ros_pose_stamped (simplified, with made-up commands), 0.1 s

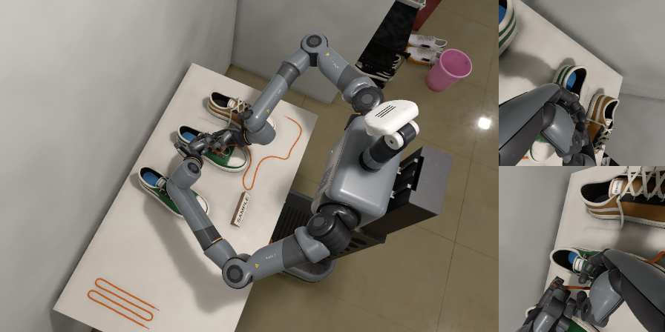R 538 13 136, 65 71 -27, 29 -56 -77, 4, tips 17 32 108, 25 61 109, 6 44 75, -13 40 67. L 551 -1 174, -28 -95 -13, -53 4 85, 0, tips 17 -39 108, 24 -50 109, 6 -45 64, -14 -43 56. Base. Camera 324 526 1452, 3 -35 -93, -92 -38 11
right_pose: {position: {x: 0.5379, y: 0.0132, z: 0.1356}, orientation: {x: -0.796, y: 0.042, z: -0.383, w: 0.466}}
right_gripper: {position: 0.0035}
right_thumb: {thumb_x: 0.0173, thumb_y: 0.0322, thumb_z: 0.1077}
right_index: {index_x: 0.0252, index_y: 0.0607, index_z: 0.1090}
right_middle: {middle_x: 0.0056, middle_y: 0.0437, middle_z: 0.0751}
right_ring: {ring_x: -0.0131, ring_y: 0.0400, ring_z: 0.0666}
left_pose: {position: {x: 0.5508, y: -0.0015, z: 0.1740}, orientation: {x: 0.688, y: -0.304, z: 0.085, w: 0.654}}
left_gripper: {position: 0.0000}
left_thumb: {thumb_x: 0.0168, thumb_y: -0.0394, thumb_z: 0.1082}
left_index: {index_x: 0.0242, index_y: -0.0502, index_z: 0.1095}
left_middle: {middle_x: 0.0056, middle_y: -0.0450, middle_z: 0.0636}
left_ring: {ring_x: -0.0136, ring_y: -0.0433, ring_z: 0.0561}
base: {forward: 0.0000, left: 0.0000, turn_left: 0.000}

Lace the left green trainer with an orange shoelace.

right_pose: {position: {x: 0.5377, y: 0.0129, z: 0.1358}, orientation: {x: -0.796, y: 0.042, z: -0.383, w: 0.466}}
right_gripper: {position: 0.0024}
right_thumb: {thumb_x: 0.0173, thumb_y: 0.0342, thumb_z: 0.1077}
right_index: {index_x: 0.0252, index_y: 0.0582, index_z: 0.1090}
right_middle: {middle_x: 0.0056, middle_y: 0.0437, middle_z: 0.0752}
right_ring: {ring_x: -0.0133, ring_y: 0.0402, ring_z: 0.0658}
left_thumb: {thumb_x: 0.0177, thumb_y: -0.0452, thumb_z: 0.1056}
left_index: {index_x: 0.0232, index_y: -0.0444, index_z: 0.1059}
left_middle: {middle_x: 0.0056, middle_y: -0.0451, middle_z: 0.0636}
left_ring: {ring_x: -0.0134, ring_y: -0.0434, ring_z: 0.0561}
base: {forward: -0.0001, left: 0.0000, turn_left: 0.000}
